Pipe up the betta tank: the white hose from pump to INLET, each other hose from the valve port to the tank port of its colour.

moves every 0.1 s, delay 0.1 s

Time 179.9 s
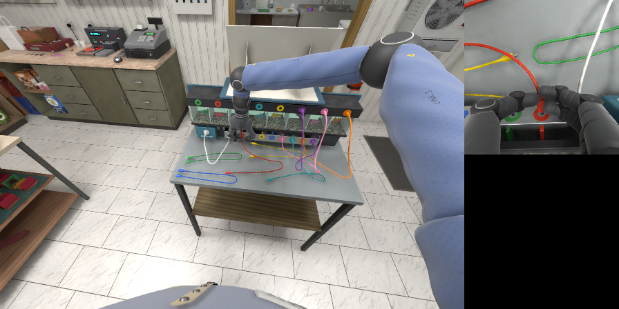C547 R511662429503599513403500524001t500485660i515504661m485513661e594538363

Rt500514492i500490494m500489494
Rt500515490i500489493m500487493
Rt500517489i500488492m500486492
Rt500518488i500486491m500484491
Rt500520486i500485490m500483490
Rt500522484i500483488m500481489
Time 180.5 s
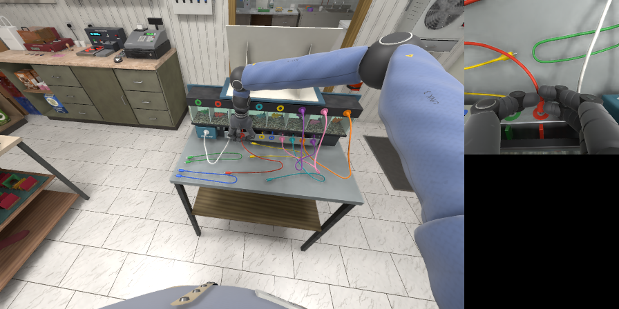C547 R511662430503599513403500524000t500485660i515503661m485513661e593538363

R500498501t500524482i500481487m500479487
R500498501500499500500t500525482
Ri500481486
R500498502500499500500
R500498505
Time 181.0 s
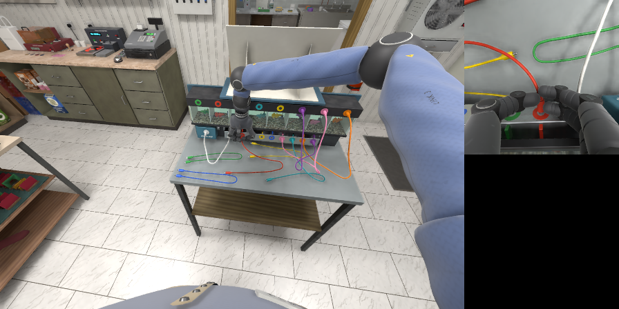C547 R511662430503599513403500523000t500486660i515504661m485513661e594538363

R501498508
R501498511
R501498513
R501498510
R501498509
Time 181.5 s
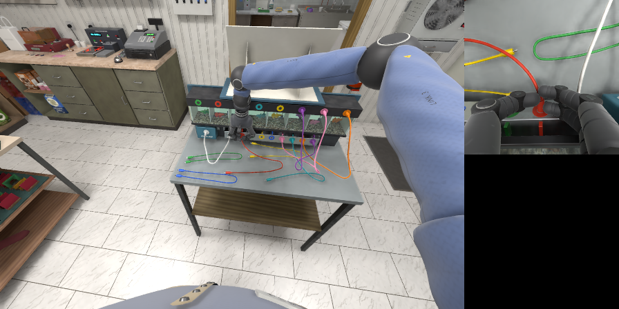C547 R511662432503599512402500522000t500486660i515503661m485513661e593539364

R500498505
R500498501e499497500
hold
R499498501
hold
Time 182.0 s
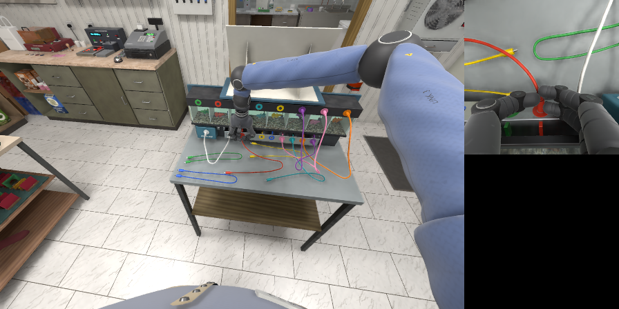C547 R511662431503599513402500522000t500486660i515503661m485513662e593538363

hold
R499498500t500522483i500484488m500480488
Rt500512491i500495494m500490493
R499498499t500499497i500509498m500500497
Rt500495499i500514500m500504499
Rt500494499i500514500m500504499
R499497499t500495500i500509501m500505500
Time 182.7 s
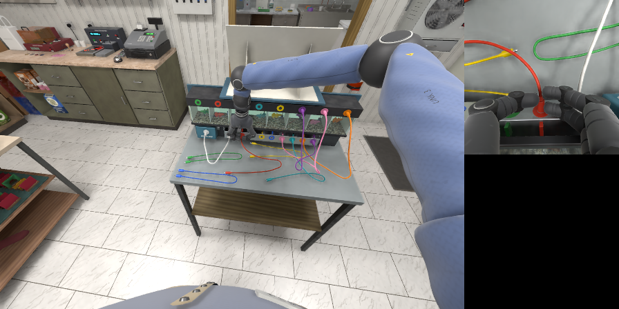C547 R511662431503599513402500522011t500482659i515515660m485516660e593537363

R499491496500498500500t500498500i500503501
R498485491500495500500
R497484483500489499500t500501500i500499500m500501500
R496488477500483499500m500499500
R495495472500477500500
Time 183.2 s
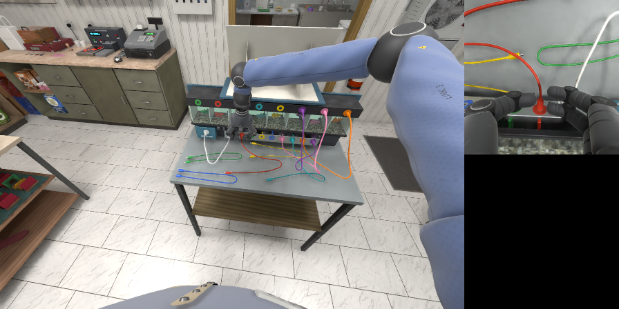C547 R510657426502599514400500510016t500480659i515518660m485519660e596534362

R494501469499472500500e513493495
R495503471499470499500m500499500e511491495
R495502475499469500500
R496502478499470500500
R497500482499470499500
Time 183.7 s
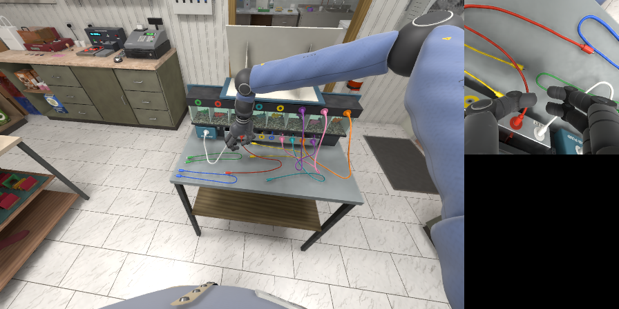C547 R508658410494599512413501451014t500481658i515518660m485518660e604528358

R496499485499470499500e502493498
R496499487499470499500e501492498
R495502483499470500500e499494499
R493505476499471500500
R489509468500474499500
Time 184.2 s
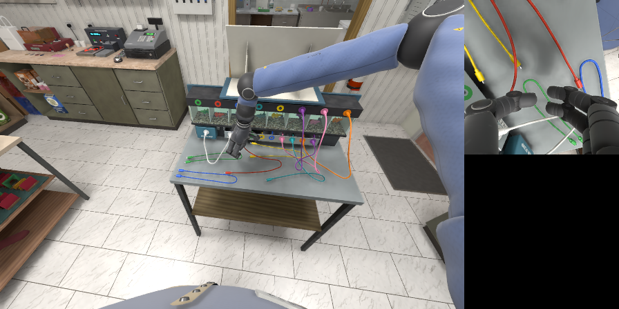C547 R506659400490599506454500411014t500481658i515518660m485518660e604524357

R487515461500479499500
R487516462499484499500
R489515467499487500500e495507503
R493513478500490500500
R498509488500493500500
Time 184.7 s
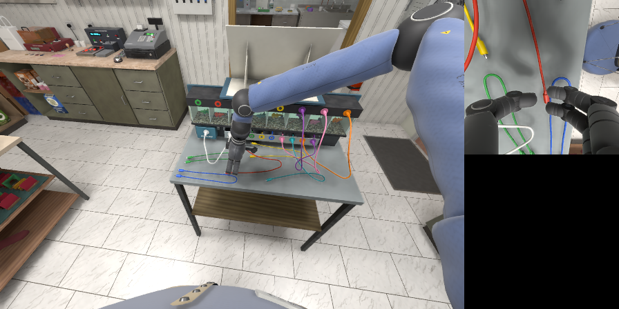C547 R500668383490599503483501401014t500481658i515518660m485518660e600526359

hold
R499500498
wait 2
R499499499
hold
R498500500499499499500t500497500i500503500m500503500
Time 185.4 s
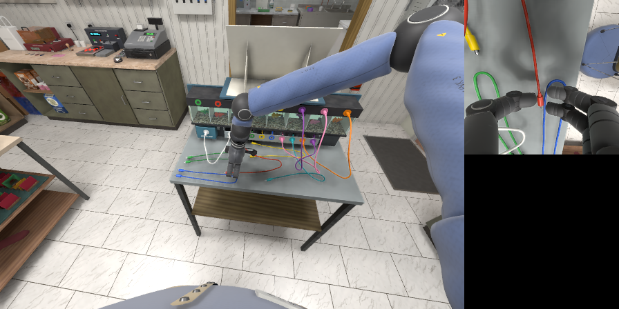C547 R500669382489599502486500401014t500481658i515518660m485518660e601527359

R494506501497493496500
R490513503495488493500
R490515505496490493500
R494513506498496495500
R499507507499501498500
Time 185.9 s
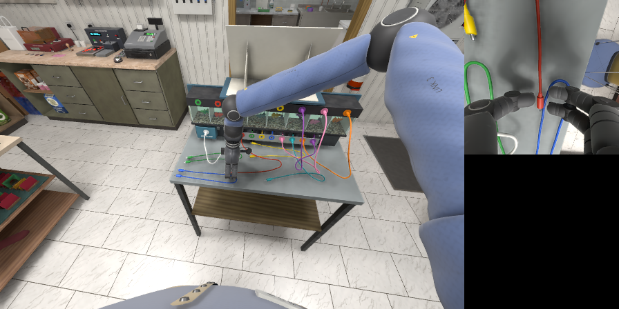C547 R498675383498600495499495400020t500478659i515521660m485521660e587529363

R502502510500504502500
R503501512501505506500
R502501511501505508500
R501501507501503506500
Ri500498500
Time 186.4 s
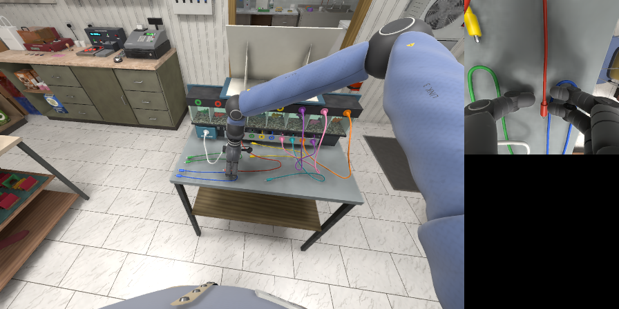C547 R498676389492599494493494400021t500478659i515523660m485521660e593532363

hold
Ri500496500
Ri500495500
hold
Ri500495500
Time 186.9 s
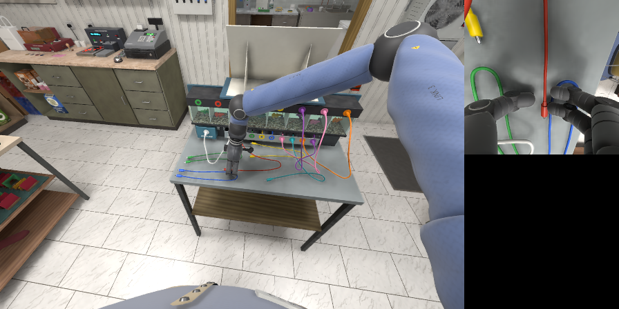C547 R498676389490599495492494401021t500478658i515523660m485521660e595533362

Ri500495500
R498502499
R493503499e494501502
R488503499i500496501
R489503499
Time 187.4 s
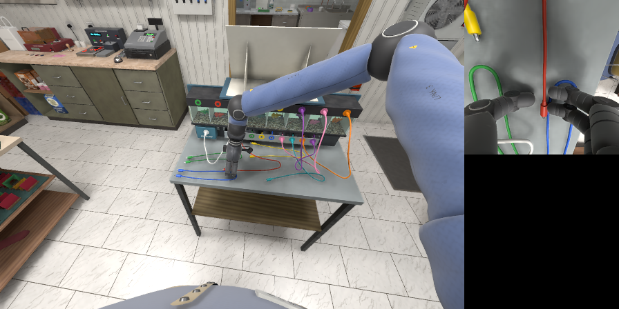C547 R496677389490599495492494401019t500478658i515518658m485521660e592533363

hold
Ri500501503
Ri500503504
Ri500504504
hold
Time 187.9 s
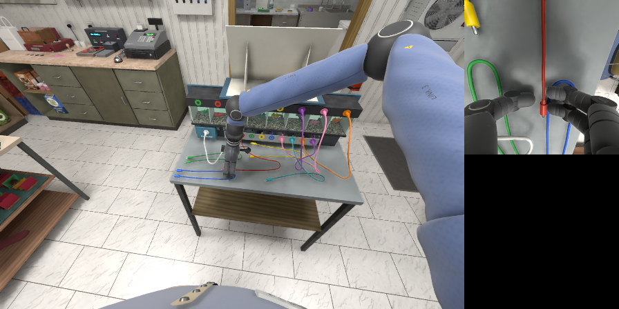C547 R495677389490599495492494400018t500478659i515517658m485521660e592533363

Ri500505505
Ri500506505
R497501498i500507505
R497495498i500508505
R497489498i500508505
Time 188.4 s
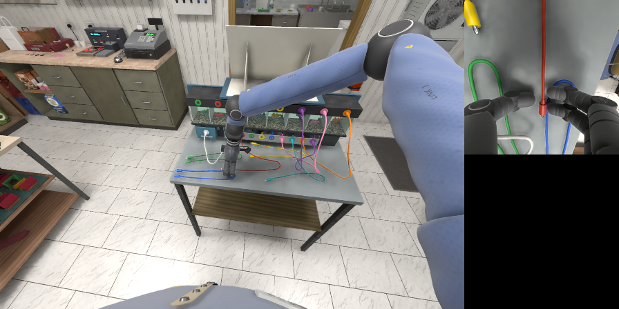C547 R495676389490599495492494400020t500478659i515520661m485521660e592532363

R498484498i500506503
R499482498i500499499
R499489499i500497497
R499496499i500496497
hold
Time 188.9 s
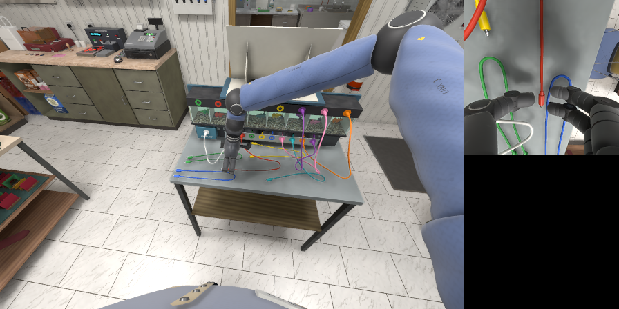C547 R495670389489599495492494400021t500478658i515522661m485521660e594529362

hold
hold
R496506499499498497500
R494513499498497495500
R493515499499497495500
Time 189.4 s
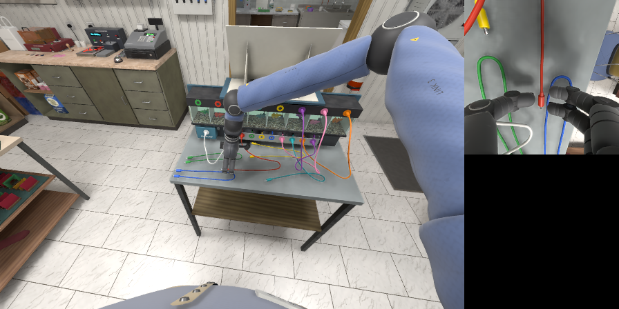C547 R494673389493600493494493400020t500478658i515521661m485521660e588530363

R496512499500498497500
R499506499
hold
hold
hold
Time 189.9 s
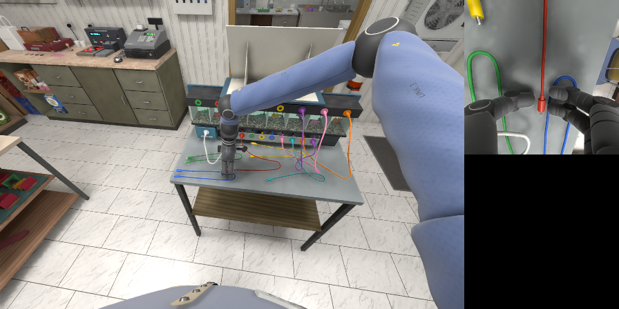C547 R493676389496600493496493400020t500478658i515521660m485521660e585532364

hold
Rt500504500i500495500m500495500
R500499499
Rt500504500m500495500
Rt500504500i500495500m500495500
Ri500495500m500495500
